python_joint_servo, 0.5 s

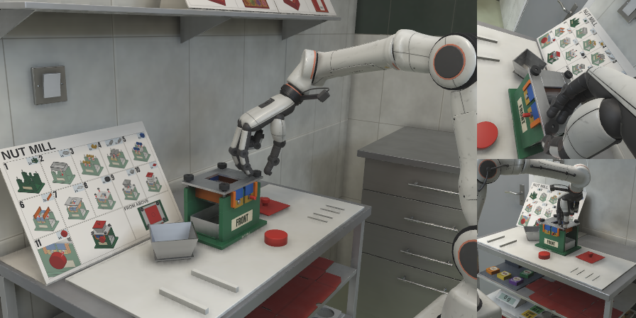R joints 10 12 90 17 81 -106, 630 41 173, 3 4 -100, 49 87 4, 31, tips 21 40 177, 34 92 178, 9 93 178, -14 57 94, -30 55 85. Torso joints 408. Base. Camera -190 907 530, 69 -67 -27, -69 -72 2
arm.servo_j([0.182, 0.215, 1.564, 0.298, 1.413, -1.851])
arm.gripper.move(0.031)
arm.move_thumb(0.021, 0.040, 0.177)
arm.move_index(0.034, 0.092, 0.178)
arm.move_middle(0.009, 0.093, 0.178)
arm.move_ring(-0.014, 0.057, 0.094)
arm.move_little(-0.030, 0.055, 0.085)
torso.move(0.408)
base.move(0.000, 0.000, 0.000)

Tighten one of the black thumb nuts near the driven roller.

arm.servo_j([0.176, 0.175, 1.620, 0.324, 1.313, -1.728])
arm.gripper.move(0.018)
arm.move_thumb(0.021, 0.048, 0.177)
arm.move_index(0.034, 0.089, 0.178)
arm.move_middle(0.009, 0.089, 0.177)
